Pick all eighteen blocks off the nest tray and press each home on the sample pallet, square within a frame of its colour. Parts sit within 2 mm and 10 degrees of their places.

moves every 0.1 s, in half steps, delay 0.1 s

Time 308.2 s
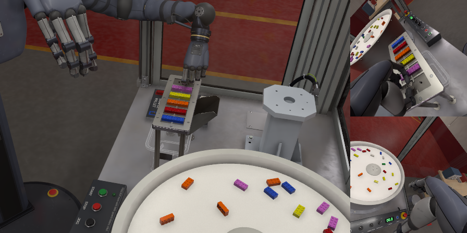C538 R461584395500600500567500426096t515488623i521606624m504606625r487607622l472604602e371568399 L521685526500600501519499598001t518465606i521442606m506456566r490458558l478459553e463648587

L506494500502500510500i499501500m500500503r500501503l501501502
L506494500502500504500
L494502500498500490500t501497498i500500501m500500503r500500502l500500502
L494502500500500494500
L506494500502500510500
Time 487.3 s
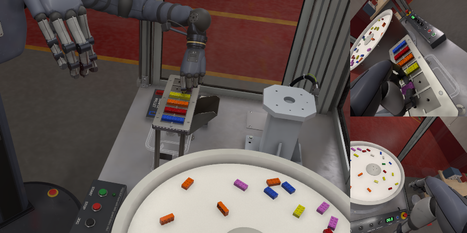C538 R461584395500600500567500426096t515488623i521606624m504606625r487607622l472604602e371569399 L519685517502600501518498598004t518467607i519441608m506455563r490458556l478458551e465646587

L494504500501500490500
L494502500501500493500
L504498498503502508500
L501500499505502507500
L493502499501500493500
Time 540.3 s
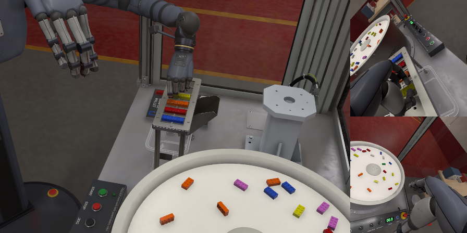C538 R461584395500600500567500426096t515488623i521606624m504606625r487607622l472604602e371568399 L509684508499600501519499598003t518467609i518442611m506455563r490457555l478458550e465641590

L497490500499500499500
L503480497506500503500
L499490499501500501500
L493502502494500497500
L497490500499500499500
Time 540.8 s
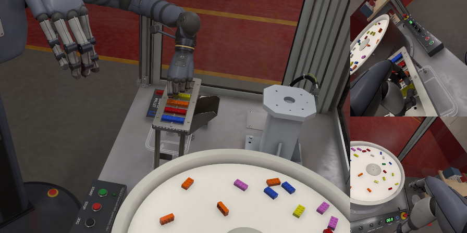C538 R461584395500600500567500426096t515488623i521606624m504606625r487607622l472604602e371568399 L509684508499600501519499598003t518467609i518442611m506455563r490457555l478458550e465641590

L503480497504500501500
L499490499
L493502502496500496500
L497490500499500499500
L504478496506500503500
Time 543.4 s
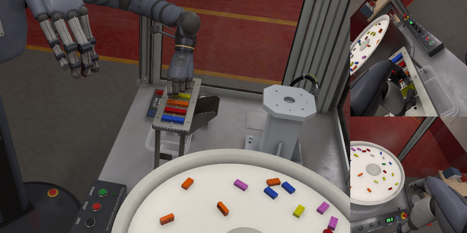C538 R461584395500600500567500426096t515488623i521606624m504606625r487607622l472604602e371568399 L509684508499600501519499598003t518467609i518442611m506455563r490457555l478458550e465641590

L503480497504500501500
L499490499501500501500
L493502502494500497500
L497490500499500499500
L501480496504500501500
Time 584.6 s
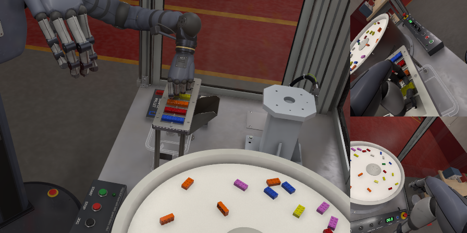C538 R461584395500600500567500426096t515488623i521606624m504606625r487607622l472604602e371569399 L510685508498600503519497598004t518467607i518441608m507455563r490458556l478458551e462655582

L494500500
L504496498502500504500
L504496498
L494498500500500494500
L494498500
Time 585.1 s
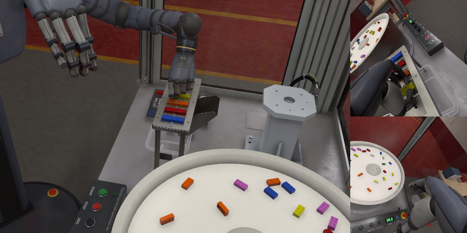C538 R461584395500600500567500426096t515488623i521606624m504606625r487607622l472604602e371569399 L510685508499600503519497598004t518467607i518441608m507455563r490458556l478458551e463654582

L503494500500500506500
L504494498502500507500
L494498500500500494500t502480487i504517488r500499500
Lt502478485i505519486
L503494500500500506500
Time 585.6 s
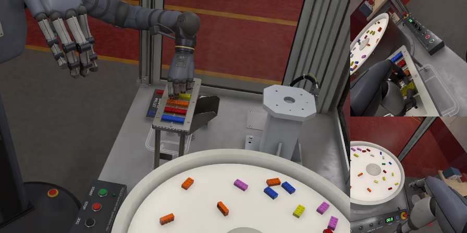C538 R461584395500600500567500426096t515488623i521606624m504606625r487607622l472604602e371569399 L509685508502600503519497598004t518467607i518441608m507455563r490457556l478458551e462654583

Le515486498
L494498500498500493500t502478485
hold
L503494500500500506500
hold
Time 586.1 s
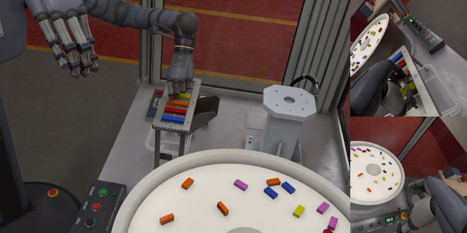C538 R461584395500600500567500426096t515488623i521606624m504606625r487607622l472604602e371569399 L510685508502600502519497598004t518467608i518441608m507455563r490457556l478458550e462654584

L494498500500500494500
hold
L503494500500500506500
hold
L494498500500500494500
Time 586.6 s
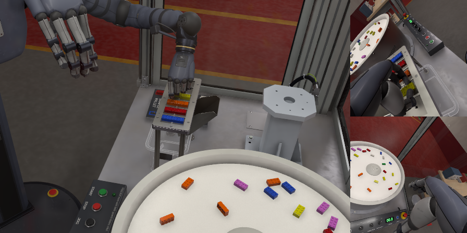C538 R461584395500600500567500426096t515488623i521606624m504606625r487607622l472604602e371569399 L510684508498600503519497598004t518467608i518442608m507455563r490457556l478458550e463653583

hold
L503494500502500504500
hold
L494496500500500494500
hold
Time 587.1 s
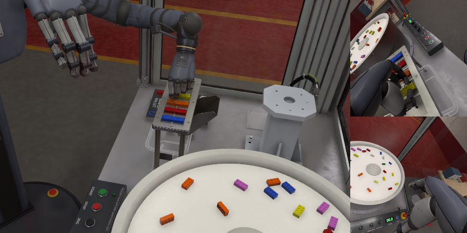C538 R461584395500600500567500426096t515488623i521606624m504606625r487607622l472604602e371569399 L510684508499600504519496598004t518467608i518442608m507455563r490457556l478458550e464652583

L503492500500500506500
L503492500500500508500
L494496500497500495500
hold
L501492499502500504500t502477483i504518487
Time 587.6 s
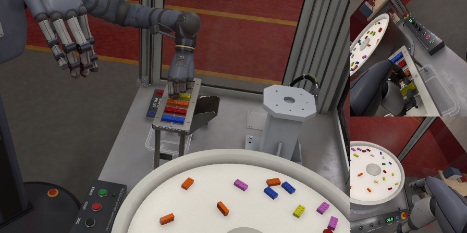C538 R461584395500600500567500426096t515488623i521606624m504606625r487607622l472604602e371569399 L510684508502600502519498598004t518467608i518442608m507455563r490457556l478458550e462653584

hold
L494496500500500494500
L490504502t501481486i503514492m500500499
L497500500500500500500t500485489i501509496r500499499
L506498500500500506500t499488491i500504501
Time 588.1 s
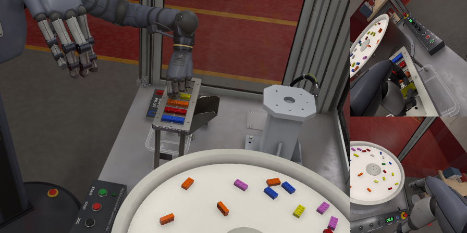C538 R461584395500600500567500426096t515488623i521606624m504606625r487607622l472604602e371569399 L509684508503600503519497598003t518468608i519445604m507455562r490457556l478458550e462653584

L506498500i500503501
Lt500488491r499500500
L500498500i502508496
Lt501488492i502512493m500500501
Lt501492495i501509495
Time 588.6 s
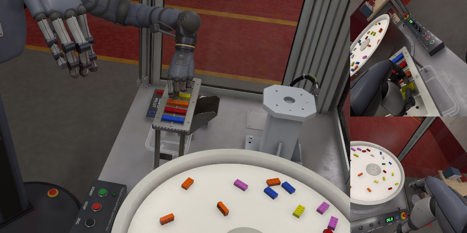C538 R461584395500600500567500426096t515488623i521606624m504606625r487607622l472604602e371569399 L509683508501600503519497598003t517465606i518440608m507455562r489456555l478458550e463652584

Lt501496497i501506497r500501501l500500501
L500496500t501498498i501504498m500501502r500501502l501501502
L500490500m500501503r500501503l501501503
L503490508t501498499m500501503r500501503
L511494526m500500502
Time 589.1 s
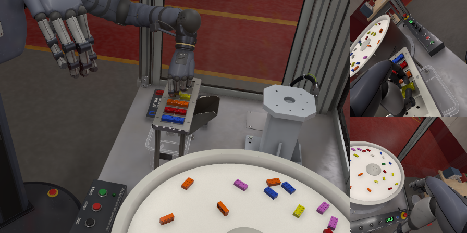C538 R461584395500600500567500426096t515488623i521606624m504606625r487607622l472604602e371569399 L510682508500600503519497598003t517466606i518440608m507456565r490458558l478459553e463652584

L519500541497498500500
L521502546
L519502544497500500500r500500499
L519500544
L515504535499500501500m500500499
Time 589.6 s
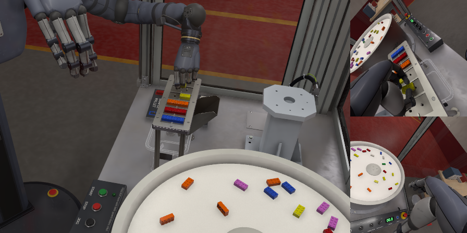C538 R461584395500600500567500426096t515488623i521606624m504606625r487607622l472604602e371569399 L515682519501600500518500598003t517466606i518441608m507456566r490458559l478459554e461652586

L507508517l500500499
L503512503
L501510499
L500508500
hold
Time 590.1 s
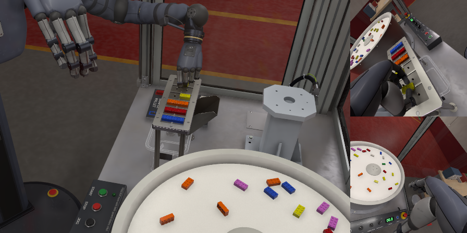C538 R461584395500600500567500426096t515488623i521606624m504606625r487607622l472604602e371569399 L516684522500600500518500598003t517466606i518441608m507456565r490458558l478459553e460652587

L500504500
L500504500
Lm500500501l501500501
Lr500500501
Lm500500502
Lt500499499i500502499m500500501
L500502500t500499500i500501500m500500499r500500499l500500499
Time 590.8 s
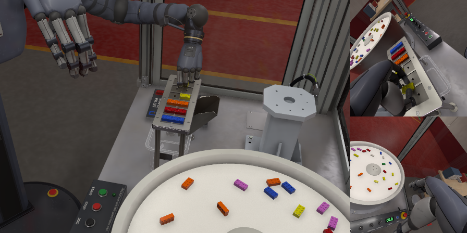C538 R461584395500600500567500426096t515488623i521606624m504606625r487607622l472604602e371569399 L516684522500600500518500598003t517466606i518441608m507456567r490458559l479459554e460652587

L500500500t500502500i500498500
L500498500t500503500i500497500
L500496500t500505500i500495500
Lt500505501i499493500m500500502r500500502l500500502
L497492500i499494500m500501505l500501504
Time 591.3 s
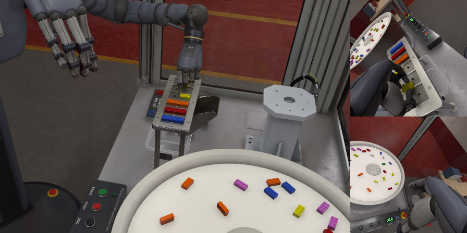C538 R461584395500600500567500426096t515488623i521606624m504606625r487607622l472604602e371569399 L516684522500600500518500598008t517469606i518438608m507456566r490458558l478459553e460652587

L497486500i499495500m500500506
L501480499500500506500t500501500m500500505r500500502l500500503
L506476500504500517500i499499500m500500503
L506480500504500520500m500500502r500500502l501500502
Li500501500r500500502e517480499
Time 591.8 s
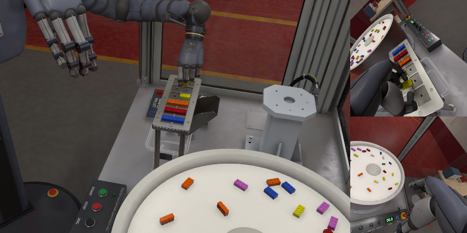C538 R460584395500600500567500426096t515488623i521606624m504606625r487607622l472604602e371569399 L516680522495600501519500598015t517473607i517431608m507457573r490458562l478460557e463649586

Lr500500502
L499500501i500501500r500500502l500501501
Li500501500
Li500501500r500501501
Li500501500r500501501
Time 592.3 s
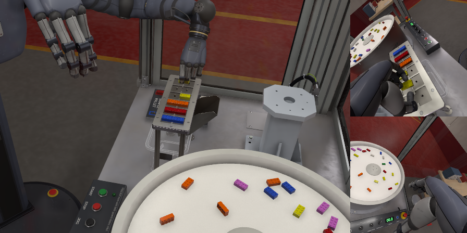C538 R461584395500600500567500426096t515488623i521606624m504606625r487607622l472604602e371569399 L517679522490599502518500598014t517473607i517432608m507456574r490458565l478461559e465647586

Lt500496500r500501501
hold
Lt500496500i500499500
hold
Lt500498500
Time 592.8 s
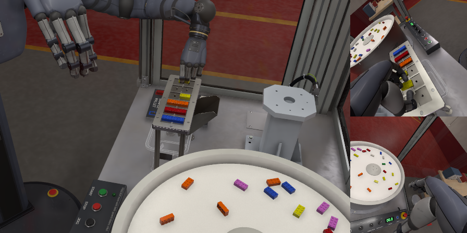C538 R461584395500600500567500426096t515488623i521606624m504606625r487607622l472604602e371569399 L517679522490599502518500598010t517470607i517432608m507456574r490460566l478461559e465647586

hold
Lt500502499i500502499
Lt501500498i501504498m500500499r500500499l501500499
Lm500500497r500500497l501499498
Ll501500497
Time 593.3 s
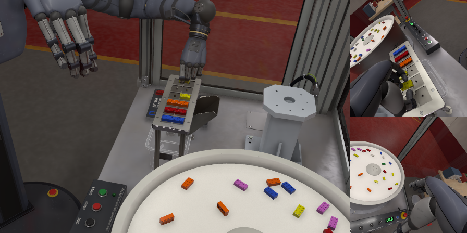C538 R461584395500600500567500426096t515488623i521606624m504606625r487607622l472604602e371569399 L517679522490599502518500598009t517469606i517434607m507456574r490460566l478461559e465647586

Li500501500m500500497r500500497l500500498
Lm500500498r500499498l500499498
Lm500500498
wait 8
Lr500500499
hold
hold
hold
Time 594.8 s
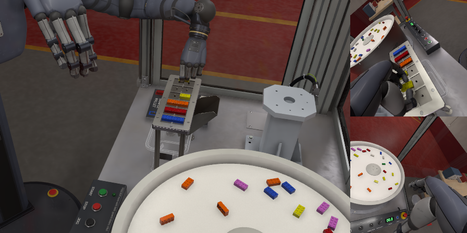C538 R461584395500600500567500426096t515488623i521606624m504606625r487607622l472604602e371569399 L517679522490599502518500598007t518468605i518436606m507456569r490459561l479460555e465647586

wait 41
L499506499500498503500
L499514499502494504500t500501501i500500501m500500501r500500501l500501501
L497516497502492504500t499502501m500500503r500501503l500500502
L497516497502492504500t499503501i499499501m500500505r500501505l500500502
L497516497500492506500t499502501l500500502
L499516499499492504500i500499501
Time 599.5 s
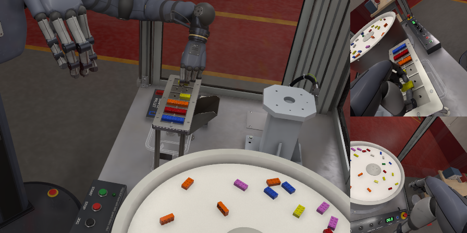C538 R461584395500600500567500426096t515488623i521606624m504606625r487607622l472604602e371569399 L516682522487599502514500599009t518470606i518436607m507457572r490460564l478460557e464648586

Ll500500501
Ll500500501
L500500500
hold
Ll501501501
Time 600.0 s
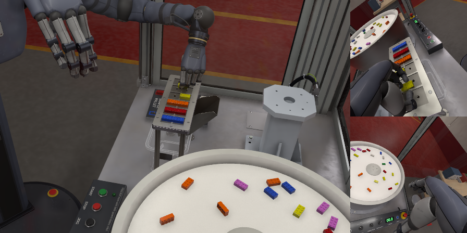C538 R461584395500600500567500426096t515488623i521606624m504606625r487607622l472604602e371569399 L516684522485599501510500599010t517471606i518435608m507456574r490460566l478460559e464649586

L499500501
L500502503
L500504503501500501500i499500500
L500504500
L499504499
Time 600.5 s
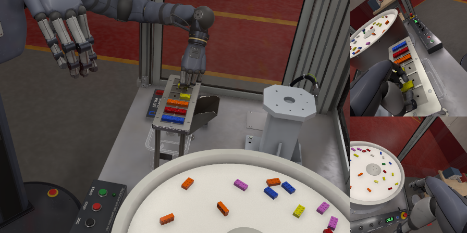C538 R461584395500600500567500426096t515488623i521606624m504606625r487607622l472604602e371569399 L516684522484599501510500599010t517471606i518435608m507456574r490460566l479461560e464649586

L499504499
L499504499
L499506499
L499506499
L499506499
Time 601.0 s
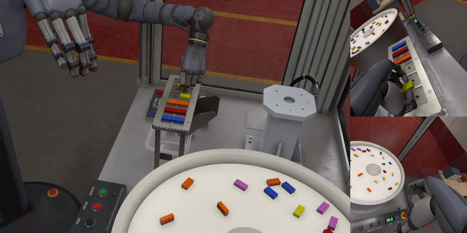C538 R461584395500600500567500426096t515488623i521606624m504606625r487607622l472604602e371569399 L516685522484599502510500599009t517471606i518436607m507456574r490460566l479461560e464649585

L500506500i499499502
L500506500i499498502
hold
Li500500499
hold
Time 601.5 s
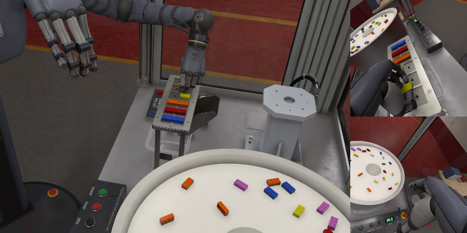C538 R461584395500600500567500426096t515488623i521606624m504606625r487607622l472604602e371569399 L516686521484599502510500599010t517471606i517434608m507456574r490460566l479461560e464650585

hold
L500498500500504494500
L500498500501512490500
L500498500499516489500
L501496499499518489500
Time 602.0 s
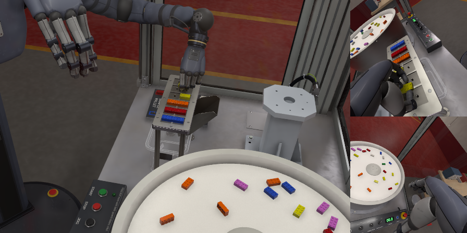C538 R461584395500600500567500426096t515488623i521606624m504606625r487607622l472604602e371569399 L516686522488599503514499599010t517471606i517435608m507456574r490460566l479461560e464650585

L501496499499518489500
L500496500499516489500
L500498500500510492500
hold
hold
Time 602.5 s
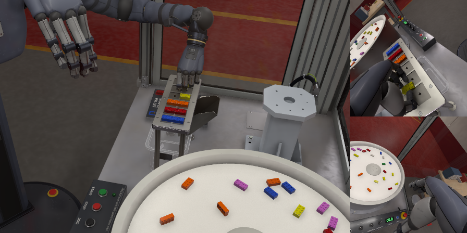C538 R461584395500600500567500426096t515488623i521606624m504606625r487607622l472604602e371569399 L517685521498600503528498596010t517471606i517435608m507456574r490460566l479461560e464649585

Lt500498500i500502500
Lt500495500i500505500
hold
Li500505500
Li500505500
Lt501501499i501502499
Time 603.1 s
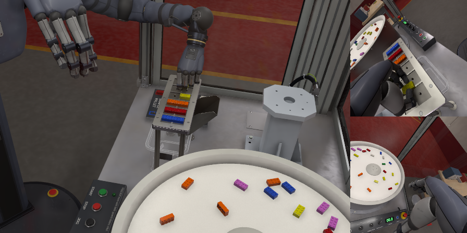C538 R461584395500600500567500426096t515488623i521606624m504606625r487607622l472604602e371569399 L517685521498600503528498596004t517467606i518439608m507456574r490460566l479461560e464649585

Lt501497497i501504497m500500498r500500498l500500498
Lt501493496i501506496m500500497r500500497
Lt501494497i501505497m500500497r500500497l501500497
Lt500492497i501508497m500500497r500500497
Lm500500497r500500497l501499497
